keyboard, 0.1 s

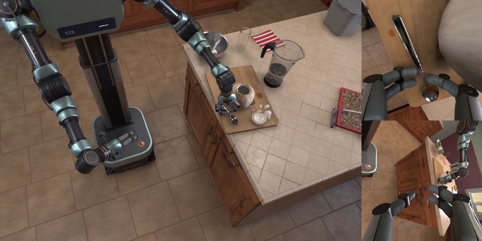R -179 1040 535, 54 51 68, 58 -80 13, 26, tips 0 -22 146, 12 21 146, -12 21 146. L 294 1206 788, 21 97 -14, 98 -21 3, 17, tips 0 17 130, 12 -17 131, -12 -17 131. Camera 1234, 3 85 52, 100 -3 0

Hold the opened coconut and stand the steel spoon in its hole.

L> x7 index 0 3 0 middle 0 3 0
